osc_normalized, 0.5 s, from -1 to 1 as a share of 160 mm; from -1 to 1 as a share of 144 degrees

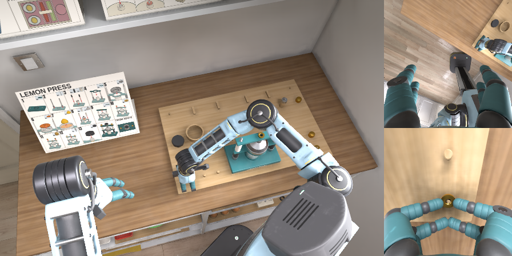R 453 -19 875, 3 4 -100, -87 49 0, 14, tips 18 -14 109, 19 15 108, -19 6 108, -19 -6 108. L 412 262 1386, 0 0 -100, 0 -100 0, 112, tips 19 66 131, 19 -66 131, -19 -66 131, -19 66 131. Base. Camera 173 210 2047, 33 -32 -89, -69 -72 0

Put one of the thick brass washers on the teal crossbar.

[-0.020, -0.064, 0.214, 0.000, 0.000, 0.000, 1.00, 0.000, 0.000, 0.000, 0.000, 0.000, 0.000, 0.000, 0.000, 0.000, 0.000, 0.000, 0.000, 0.000, 0.000, 0.000, 0.000, 0.000, 0.000, -1.00, 0.000, 0.000, 0.000, 0.000, 0.000, 0.000, 0.000, 0.000, 0.000, 0.000, 0.000, 0.000, 0.000, 0.000, 0.000]
